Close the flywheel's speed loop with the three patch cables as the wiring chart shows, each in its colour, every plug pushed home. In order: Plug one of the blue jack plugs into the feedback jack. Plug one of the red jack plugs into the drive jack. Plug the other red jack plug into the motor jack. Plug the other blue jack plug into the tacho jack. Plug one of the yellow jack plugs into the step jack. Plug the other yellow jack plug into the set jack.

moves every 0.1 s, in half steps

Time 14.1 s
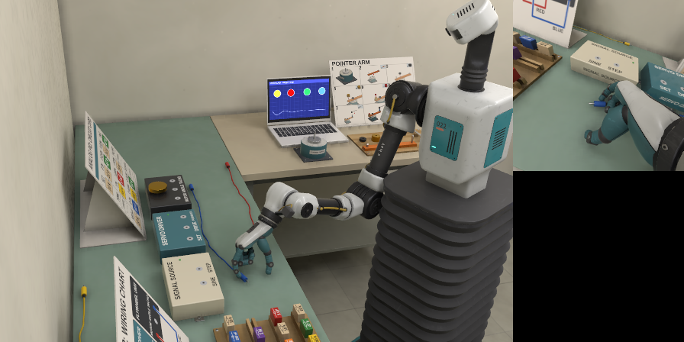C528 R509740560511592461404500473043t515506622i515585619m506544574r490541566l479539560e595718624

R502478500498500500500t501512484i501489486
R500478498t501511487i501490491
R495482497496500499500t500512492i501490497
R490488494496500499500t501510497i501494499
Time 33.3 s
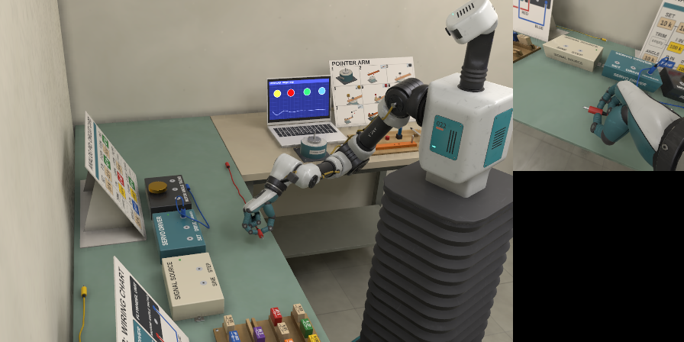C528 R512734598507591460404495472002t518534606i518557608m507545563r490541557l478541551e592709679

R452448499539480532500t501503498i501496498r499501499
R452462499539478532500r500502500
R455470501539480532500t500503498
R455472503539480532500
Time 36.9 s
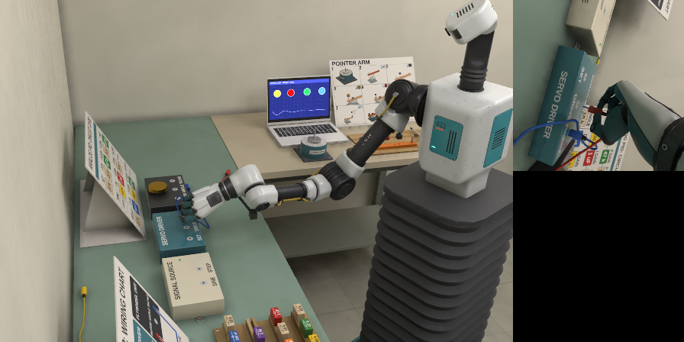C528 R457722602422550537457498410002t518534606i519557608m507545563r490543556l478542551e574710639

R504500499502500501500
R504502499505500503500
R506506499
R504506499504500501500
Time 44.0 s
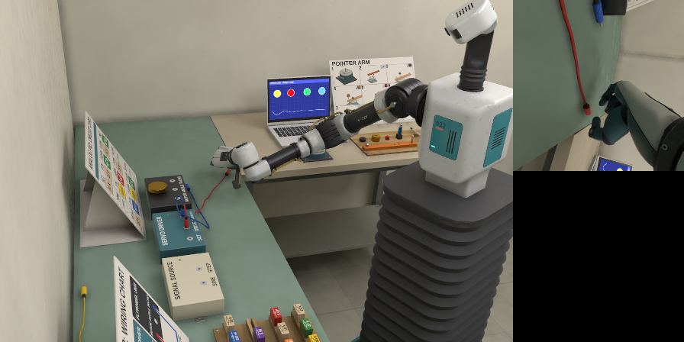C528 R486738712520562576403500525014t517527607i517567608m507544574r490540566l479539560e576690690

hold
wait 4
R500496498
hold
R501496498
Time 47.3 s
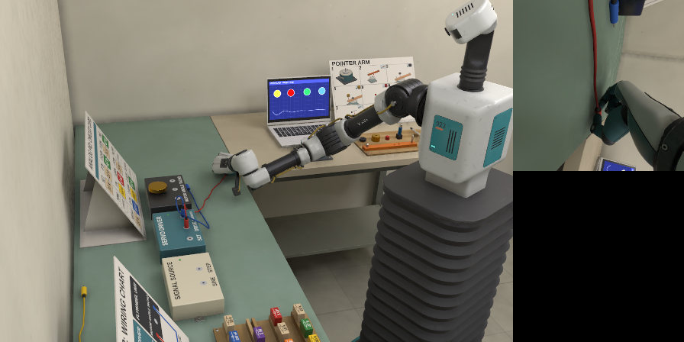C528 R486744712520561576403500525003t518533606i518558608m507544572r490540564l479539558e576695686

Rt501509496i502490495m500500497r500500497l501500497
Rm500500497r500500497
Rm500500497l501501498
Rm500500497r500500497l500500498
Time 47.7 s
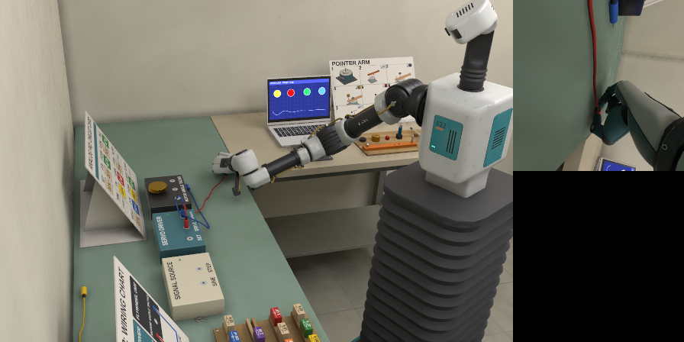C528 R485744712520561576403500525003t518533606i519558608m507544568r491540560l479540555e576695686

R502492500
R501464498m500500497r500501497l500500498
R499434494497502503500
R488418470483508513500
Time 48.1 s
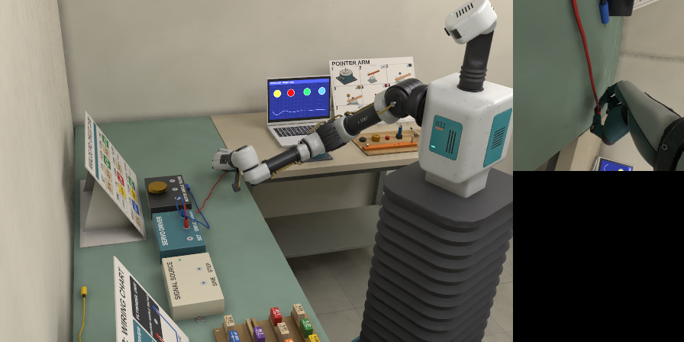C528 R485739711520562576403500525003t518533607i519557608m507544565r491541557l479540553e576691690

R480424445467514523500m500501498r499501499l500501499
R471440427458518529500
R471456425456518530500
R469468425454518530500r500502499l500501499
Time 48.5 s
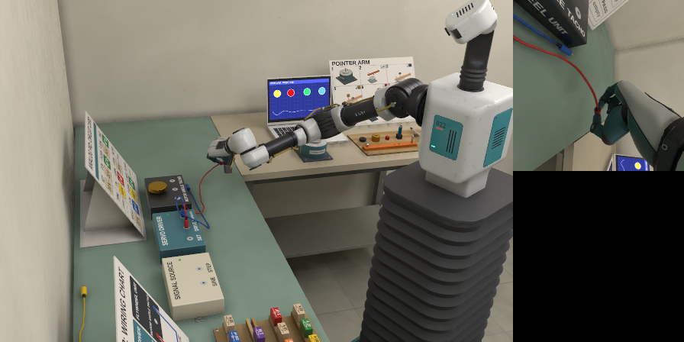C528 R480728699514582556407491536003t518533607i519557608m507545563r490542556l478541552e571683693

R471472425454518530500
R471474427454520532500
R471476427454520532500
R471478427454518530500
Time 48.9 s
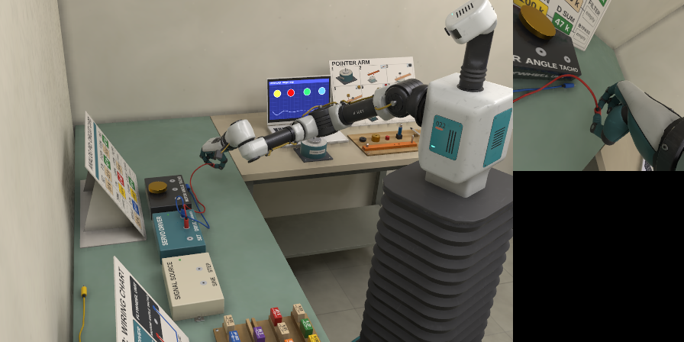C528 R473724683500596527416486552003t518533607i519557608m507545563r490543556l478542551e569681692

R473478426454518530500
R473478426454518532500
R473480426454518532500
R473482424454518532500
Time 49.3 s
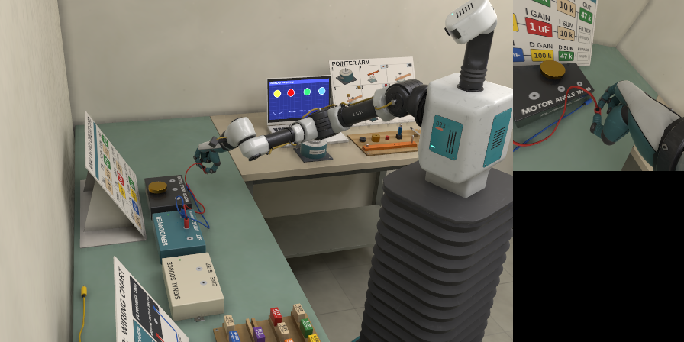C528 R467721667481598497426487566003t518533607i519557608m507545563r490543556l478542551e568684689

R471482425454518530500
R467486424454518530500
R461490425456516530500
R450502432463514526500
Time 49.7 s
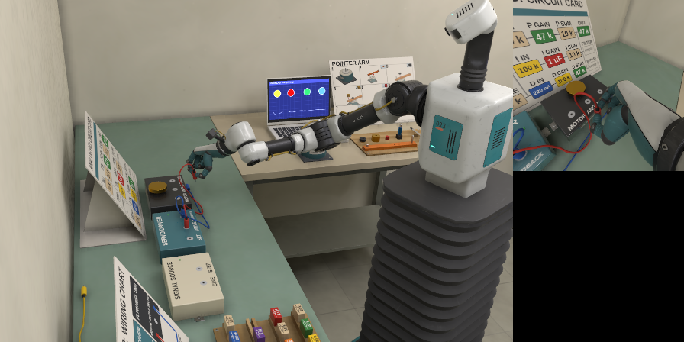C528 R459718652460587471437496577003t518533607i519557608m507545563r490543556l478542551e567691680

R441512445474510519500
R448522464486506510500
R460522479
R480518493
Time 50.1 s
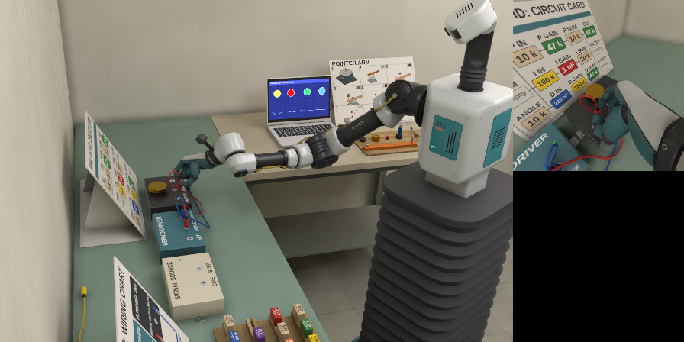C528 R448722643451579463441501581003t518533607i519557608m507545563r490543556l478542551e563697664

R496512499502500501500
R502506501
R504502501
hold
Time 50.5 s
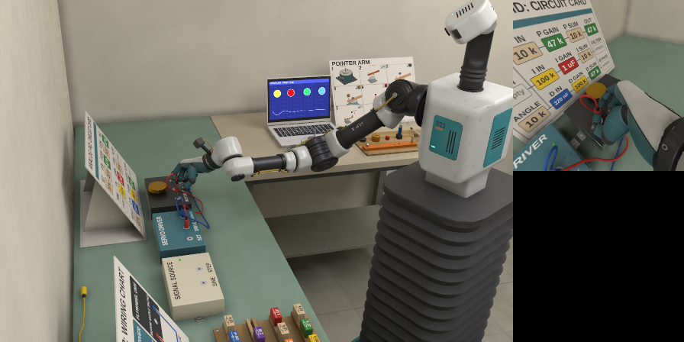C528 R447724643451579464441500581003t518533607i519557608m507545563r490543556l478542551e563698662

hold
hold
hold
R504496501
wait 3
R502500500
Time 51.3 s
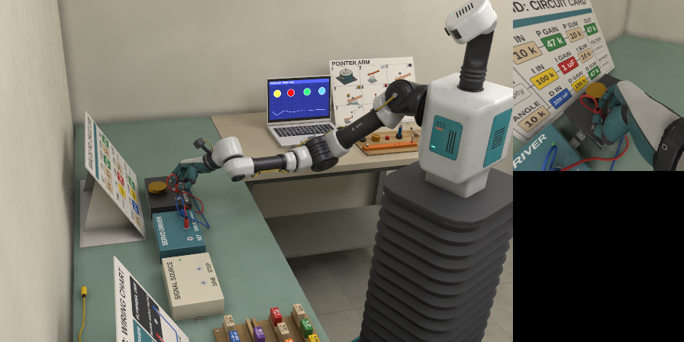C528 R447724643451579464441500581003t518533607i519557608m507545563r490543556l478542551e563698662

R502502500
R504506499498500500500
R504506501
R504506501
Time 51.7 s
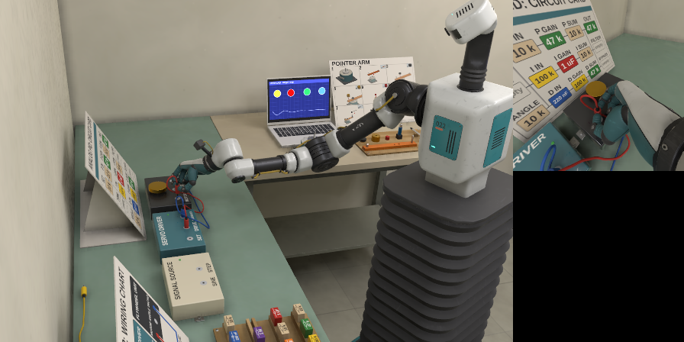C528 R447726643451579463441501581003t518533607i519557608m507545563r490543556l478542551e564698662

R502506501
R502506500
R502506500
R502502500500500500500
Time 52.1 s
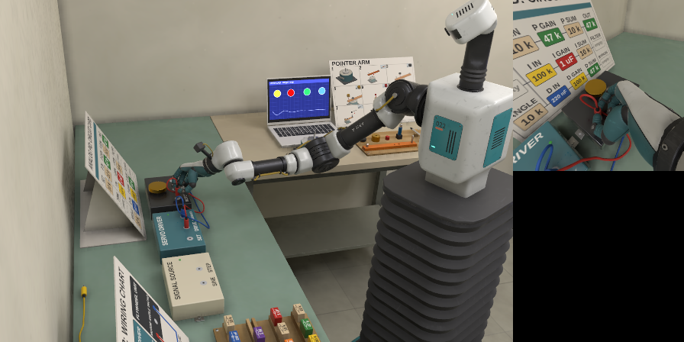C528 R447728643451579463441501581003t518533607i519557608m507545563r490543556l478542551e564699662

R504500499
hold
hold
hold
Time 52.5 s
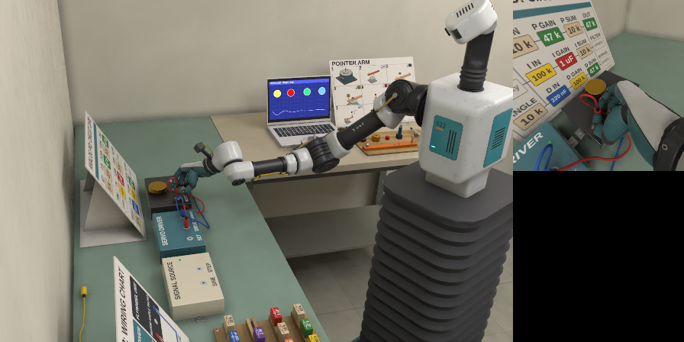C528 R447728643451579463441501581003t518533607i519557608m507545563r490543556l478542551e564699662

R502502500t502515492i503486491m500500501r500500501
R502506500t502520488i503481487
R504508499
R504512499t502521487i504480486
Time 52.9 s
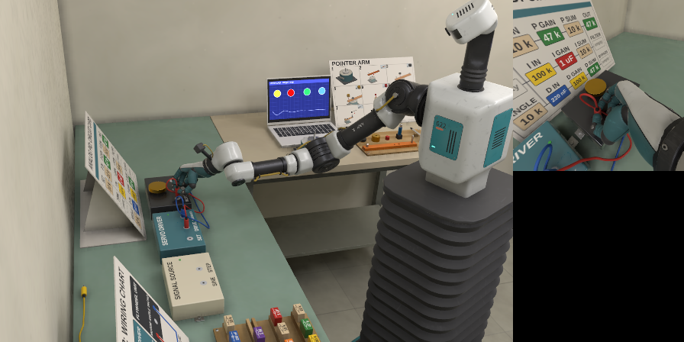C528 R447728643451579463441501581003t518533607i519557608m507545563r490543556l478542551e564699661

R504514499m500500499r500500499
R504514499i504480486
R504514499
R503518497
